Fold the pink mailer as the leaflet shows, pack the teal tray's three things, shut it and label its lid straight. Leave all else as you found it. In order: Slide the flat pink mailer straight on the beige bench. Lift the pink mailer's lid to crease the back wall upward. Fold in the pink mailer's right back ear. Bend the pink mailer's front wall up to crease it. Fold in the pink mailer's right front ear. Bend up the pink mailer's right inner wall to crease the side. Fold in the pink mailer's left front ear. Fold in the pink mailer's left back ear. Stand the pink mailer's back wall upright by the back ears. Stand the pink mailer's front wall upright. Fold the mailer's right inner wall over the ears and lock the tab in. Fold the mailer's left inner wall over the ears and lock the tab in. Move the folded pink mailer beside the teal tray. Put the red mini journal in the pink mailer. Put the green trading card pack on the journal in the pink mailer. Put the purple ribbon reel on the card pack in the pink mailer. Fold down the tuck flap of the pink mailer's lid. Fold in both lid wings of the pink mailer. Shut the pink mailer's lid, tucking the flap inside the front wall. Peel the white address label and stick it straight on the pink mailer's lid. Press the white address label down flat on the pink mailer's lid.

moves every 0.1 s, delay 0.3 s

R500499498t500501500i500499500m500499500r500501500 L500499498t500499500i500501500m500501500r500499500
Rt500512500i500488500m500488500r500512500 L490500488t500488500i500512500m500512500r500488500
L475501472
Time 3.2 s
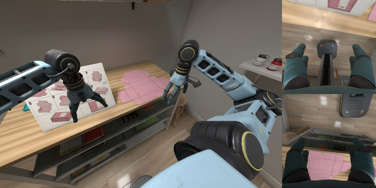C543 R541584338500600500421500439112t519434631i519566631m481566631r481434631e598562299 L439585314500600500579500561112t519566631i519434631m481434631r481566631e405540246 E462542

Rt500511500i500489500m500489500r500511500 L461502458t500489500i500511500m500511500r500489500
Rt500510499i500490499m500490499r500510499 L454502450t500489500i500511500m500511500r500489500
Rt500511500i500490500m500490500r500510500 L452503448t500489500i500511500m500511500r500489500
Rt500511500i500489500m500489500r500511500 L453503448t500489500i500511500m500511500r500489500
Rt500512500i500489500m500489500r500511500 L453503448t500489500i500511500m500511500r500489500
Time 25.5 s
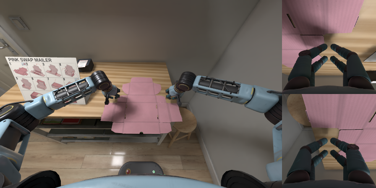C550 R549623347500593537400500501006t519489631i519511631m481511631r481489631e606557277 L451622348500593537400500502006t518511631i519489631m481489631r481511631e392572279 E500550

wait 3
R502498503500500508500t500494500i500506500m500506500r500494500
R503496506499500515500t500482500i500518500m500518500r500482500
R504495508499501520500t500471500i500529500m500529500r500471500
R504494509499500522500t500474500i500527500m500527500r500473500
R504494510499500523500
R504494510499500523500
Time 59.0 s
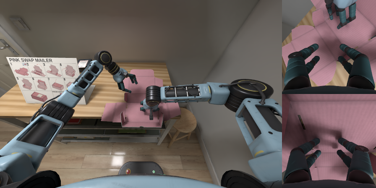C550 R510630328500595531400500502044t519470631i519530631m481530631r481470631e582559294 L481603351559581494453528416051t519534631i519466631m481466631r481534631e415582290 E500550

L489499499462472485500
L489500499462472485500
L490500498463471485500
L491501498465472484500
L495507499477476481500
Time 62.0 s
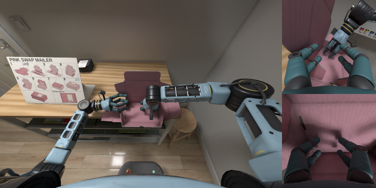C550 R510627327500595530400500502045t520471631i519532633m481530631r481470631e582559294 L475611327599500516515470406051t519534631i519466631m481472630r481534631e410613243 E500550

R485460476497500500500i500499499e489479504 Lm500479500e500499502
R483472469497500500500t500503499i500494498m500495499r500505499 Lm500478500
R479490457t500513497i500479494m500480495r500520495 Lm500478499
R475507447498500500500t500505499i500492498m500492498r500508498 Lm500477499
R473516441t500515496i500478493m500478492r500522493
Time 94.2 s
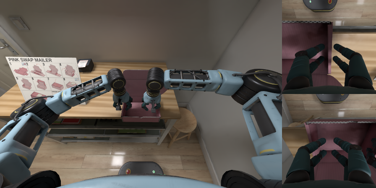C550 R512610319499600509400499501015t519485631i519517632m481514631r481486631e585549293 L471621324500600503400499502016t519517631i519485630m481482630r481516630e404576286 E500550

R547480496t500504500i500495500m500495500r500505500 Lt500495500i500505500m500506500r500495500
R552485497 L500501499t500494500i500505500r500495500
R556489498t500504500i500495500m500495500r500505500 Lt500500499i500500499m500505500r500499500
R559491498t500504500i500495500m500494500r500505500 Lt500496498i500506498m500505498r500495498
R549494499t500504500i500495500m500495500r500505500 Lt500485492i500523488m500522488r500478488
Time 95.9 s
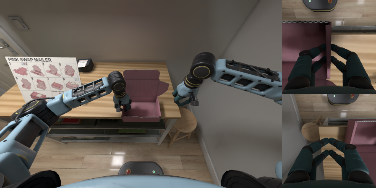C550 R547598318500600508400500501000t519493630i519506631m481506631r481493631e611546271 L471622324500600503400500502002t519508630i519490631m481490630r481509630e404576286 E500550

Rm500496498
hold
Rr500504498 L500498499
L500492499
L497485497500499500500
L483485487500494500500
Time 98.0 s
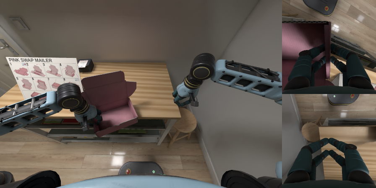C550 R547599318500600508400500501000t519493630i519506630m481506631r481493630e611545271 L436616299498600503408500461002t519508630i519490631m481490630r481508630e373563254 E500550

L499500499 B499509500
Lt500474484m500540468 B499514500
B498519500
Rt500502499 L498500499 B498523500
B497527500
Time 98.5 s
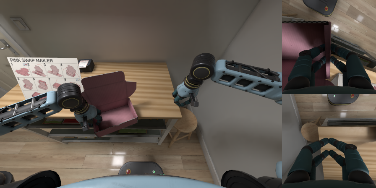C550 R547599317500600508400499501000t519493631i519506630m481506630r481493630e611545271 L435616299498600503408499461002t519508630i519490631m481490630r481508630e373563254 E500550

B497531500
B497536500
B497540500
B496544500
B496547499
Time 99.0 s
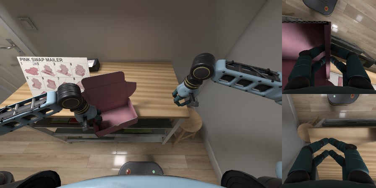C550 R547599318500600508400500501000t519493630i519506630m481506630r481493630e610545271 L435616299498600503408499461002t519508630i519490631m481490630r481508630e373563254 E500550

B495551499
B495554500
B495557500
B495559500
Li500541466 B494562500
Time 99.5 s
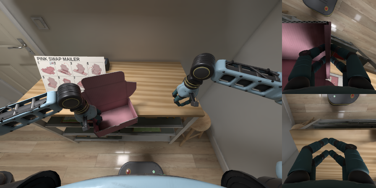C550 R547599317500600508400500501000t519493630i519506630m481506630r481493630e611545271 L435616299498600503408499461002t519508630i519490631m481490630r481508630e373563254 E500550

B494564500
B494566499
B494568499
B494569500
B494570500
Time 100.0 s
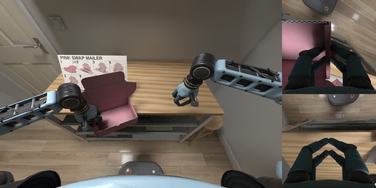C550 R547599317500600508400500501000t519493630i519506630m481506630r481493630e615545271 L436616299498600503408500461002t519508630i519490631m481490630r481508630e377563254 E500550

B494571500
B493572500
B493571500
B494571499
B494570499
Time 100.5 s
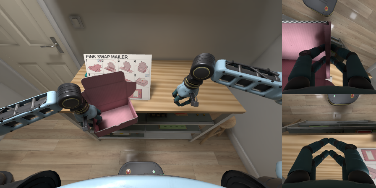C550 R547599317500600508400500501000t519493630i519506630m481506630r481493630e611545271 L436616299498600503408500461002t519508630i519490631m481490630r481508630e373563254 E500550

B494570500
B494568500
Lt500475485i500542465 B494567500
B494565500
B494563500
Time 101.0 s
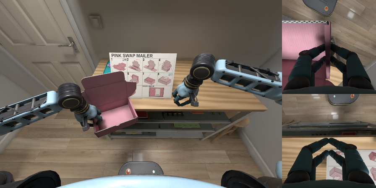C550 R547599318500600508400500501000t519493630i519506630m481506630r481493630e615545271 L436616299498600503408500461002t519508630i519490631m481490630r481508630e377563254 E500550

B494561499
B495558499
B495555500
B495552500
Ri500497499 B496549500
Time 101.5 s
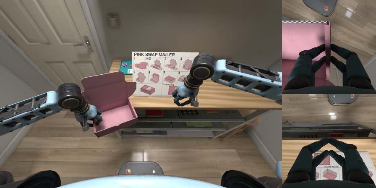C550 R547598318500600508400500501000t519493630i519506630m481506630r481493630e612545271 L436616299498600503408500461002t519508630i519490631m481490630r481508630e374563254 E500550

B496546500
B496542500
B496538500
B497533500
B498529500
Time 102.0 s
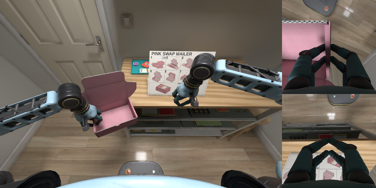C550 R547598318500600508400500501000t519493630i519506631m481506630r481493630e612545271 L436616299498600503408500461002t519508630i519490631m481490630r481508630e374563254 E500550

B498525500
B498521500
B498516500
B499511500
B499506500
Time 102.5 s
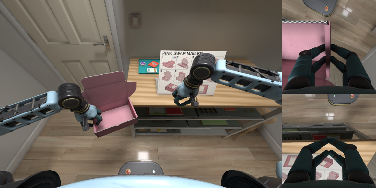C550 R548599318500600508400500501000t519493630i519506631m481506630r481493630e612545270 L436616299498600503408500461002t519508630i519490631m481490630r481508630e374563254 E500550

hold
hold
hold
hold
hold
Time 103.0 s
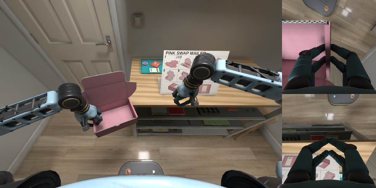C550 R547599318500600508400500501000t519493630i519506631m481506630r481493630e611545271 L436616299498600503408500461002t519508630i519490631m481490630r481508630e373563254 E500550

hold
B500503496
Lt500475486m500540466 B501508490
B501513483
B502518477
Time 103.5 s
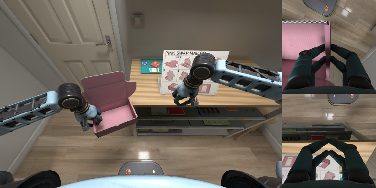C550 R547599318500600508400500501000t519493630i519506631m481506630r481493630e611545271 L436616299498600503408500461002t519508630i519490631m481490630r481508630e373563254 E500550

B503523471
B503527465
B503531459
Ri500496498 B504535453
B506539448
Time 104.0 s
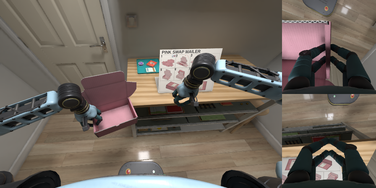C550 R547599318500600508400500501000t519493630i519506631m481506630r481493630e612545272 L435616299498600503408500461002t519508630i519490631m481490630r481509630e374563252 E500550

B506543443
B507547439
B507550435
B508553431
B508556427
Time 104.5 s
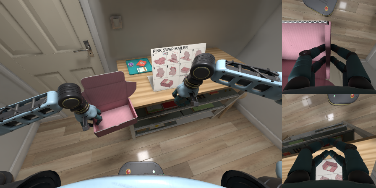C550 R547599318500600508400500501000t519493630i519506630m481506630r481493630e611545271 L435616299498600503408500461002t519508630i519490631m481490630r481509630e373563254 E500550

B509558424
B510559422
B510561420
Rr500503499 B510562418
B510563416
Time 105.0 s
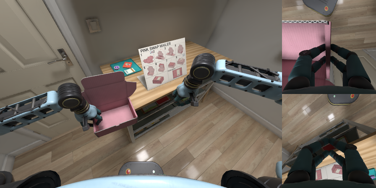C550 R547598318500600508400500501000t519493630i519506630m481506630r481493630e611545271 L436616299498600503408500461002t519508630i519490631m481490630r481509630e373563255 E500550

B511564416
B511564416
B510564416
B510563417
B510562418
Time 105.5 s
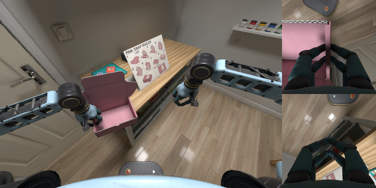C550 R547598318500600508400500501000t519493630i519506630m481506630r481493630e613545275 L436616299498600503408500461002t519508630i519490631m481490630r481509630e376563250 E500550

B510561420
B509559422
Ri500497499 B509557425
B509555428
B508552431
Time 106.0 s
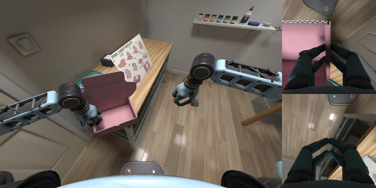C550 R547599318500600508400500501000t519493630i519506630m481506630r481493630e613545274 L436616299498600503408500461002t519508630i519490631m481490630r481509630e376563251 E500550

B507549435
B506546440
Rm500496499 B506542445
B505538450
B504534455
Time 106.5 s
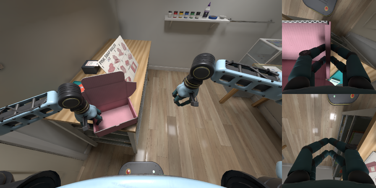C550 R547599318500600508400500501000t519493630i519506631m481506630r481493630e611545271 L436616299498600503408500461002t519508630i519490631m481490630r481509630e374563254 E500550

Lt500476486i500542463 B504530460
B503526466
B502522472
B502517478
B502512485
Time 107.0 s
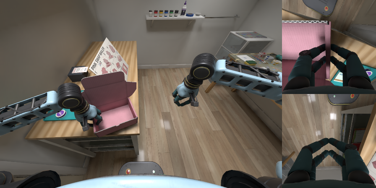C550 R547598318500600508400500501000t519493630i519506631m481506630r481493630e612545272 L436616299498600503408500461002t519509630i519490631m481490630r481509630e375563252 E500550

B501507491
hold
hold
Ri500496498
hold
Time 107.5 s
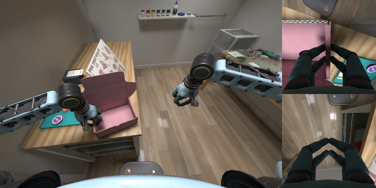C550 R548598317500600508400500501000t519493630i519506631m481506630r481493630e612545271 L436616299498600503408500461002t519509630i519490631m481490630r481509630e374563254 E500550

hold
R502496505502489500500 L499507511500498500500
R504493511503478500500 L499515521500497499500
R506491517504470500500 L499520520
R506491519504467500500 L500521511t500481491i500534475m500533477r500469479
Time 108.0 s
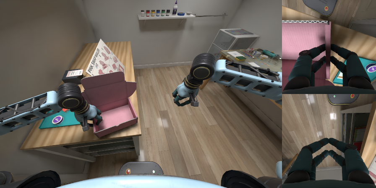C550 R548598318500600508400500499000t519493630i519506630m481506630r481493630e611545271 L436616300498600503408500461002t519509630i519490631m481490630r481509630e374563255 E500550

R506490518505467500500 L500515503t500493498i500513494m500513494r500488495
R506490517505467499500 Lt500501500i500499500m500499500r500501500
R507490517505466499500 Lt500503500i500497500m500497500r500503500
R507490518505466499500 L500500499t500505500i500495500m500495500r500505500
R506490519505466500500e500498500 L500493499t500512500i500489500m500488500r500512500
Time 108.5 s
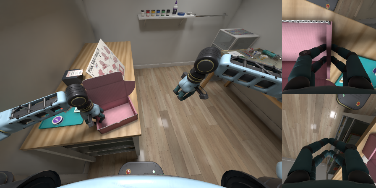C550 R550594326495599513411501454000t519493630i519506630m481506630r481493630e612545270 L435623305499600503409500459005t519510631i519489631m481489631r481510631e375567257 E500550

R506490519505466500500e499496501 L500482499t500511500i500488500m500488500
R506490518505466500500 L500468499i500493500m500493500
R506490518505467500500 L497458497t500504500i500495500m500496500r500506500
R506489518506467500500 L481458490500498500500t500514500i500486500m500487500r500515500
R506490518506467500500 L461464482500495500500t500525500i500475500m500475500r500526500
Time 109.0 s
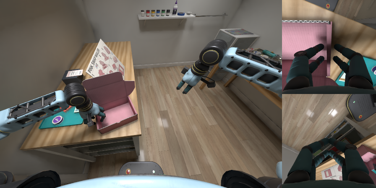C550 R552591334488598515444506417000t519493630i519506630m481506630r481493630e611545270 L435619305499600503409500459029t519522631i519477631m481477631r481521631e375565257 E500550

R506490518505466500500 L443476475499492500500t500528500i500472500m500472500r500528500
R505490516505468499500 L434487472499489500500
R504493511504477499500 L431496477499485500500
L434500488499482500500
L441503513499478500500
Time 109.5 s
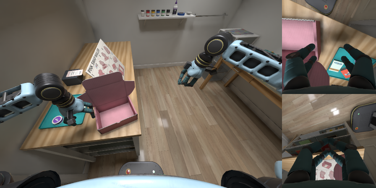C550 R555586342480597514489512401000t519493630i519506630m481506630r481493630e610545273 L419606298499600503412501452083t519551631i519451632m481451631r481549631e369550239 E500550

L447505536499476500500
L451505552499478500500
L452502559499483500500
L453499560499487500500
L454497560500489501500
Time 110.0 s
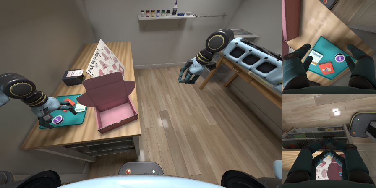C550 R555586344480597514500514401000t519493630i519506630m481506630r481493630e609545274 L394607305500600501431501428090t519553631i519447631m481447631r481553631e369545233 E500550

L455497560500489501500e515529556
R501499499i500497498 L458497557500490501500e520521557
L471497541e518514544
Le511507525
Ri500497499 L497499507501499502500
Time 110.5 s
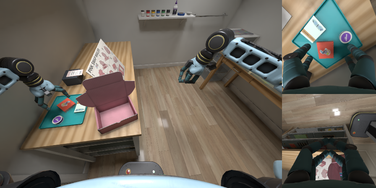C550 R556585344480597514499514401000t519493630i519506630m481506630r481493630e609545273 L374606331501600499444500417090t519553631i519447631m481447631r481553631e373558254 E500550

hold
hold
hold
hold
hold
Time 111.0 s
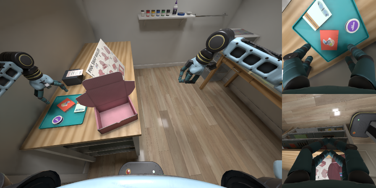C550 R556585344480597514499514401000t519493630i519506630m481506630r481493630e609545273 L370606336500600500447500415090t519553631i519447631m481447631r481553631e375560260 E500550

R501500499 L502499499
R501500499
L502499499
Rm500497498
hold
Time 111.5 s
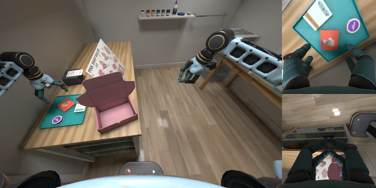C550 R556585344480597514499514401000t519493630i519506630m481506630r481493630e609545273 L371606336500600500447500415090t519553631i519447631m481447631r481553631e375560260 E500550

Ri500496499
hold
L501506498
L502519497
L503531496
L503537496
L503539497
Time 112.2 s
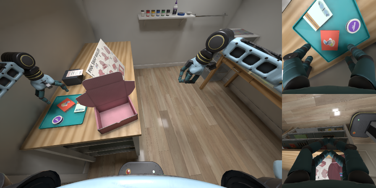C550 R556586344480597514499514401000t519493630i519506631m481506630r481493630e609545273 L371607336500600500447500415090t519553631i519447631m481447631r481553631e375560260 E500550

L502540498
L501537498
L501529498
L501520499
L501513499
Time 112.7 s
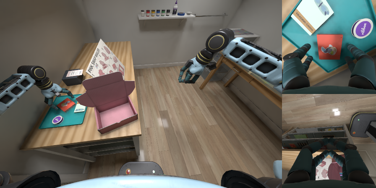C550 R556586344480597514499514401000t519493630i519506631m481506630r481493630e609545273 L372625336500600500447500415090t519553631i519447631m481447631r481553631e376565259 E500550

hold
L500503499
hold
hold
Rr500504499 Lt500488500i500512500m500512500r500488500
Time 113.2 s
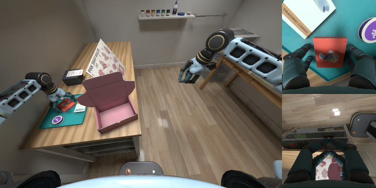C550 R556586344480597514499514401000t519493630i519506631m481506630r481493630e609545273 L372631336500600500447500415090t519553631i519447631m481447631r481553631e376567259 E500550

hold
Lt500488500i500511500m500512500r500488500
Lt500499500i500501500m500502500r500498500
Lt500497500i500506500m500506500r500494500
Lt500494500i500512500m500512500r500489500
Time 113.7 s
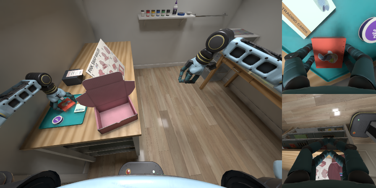C550 R556586344480597514499514401000t519493630i519506631m481507630r481494630e609545273 L372631336500600500447500415073t519544631i519454631m481455631r481545631e377567259 E500550

L501495499t500492500i500514500m500514500r500486500
L501490498t500492500r500487500
L501479499m500512500
L501467499
L501466499
L501476498
hold
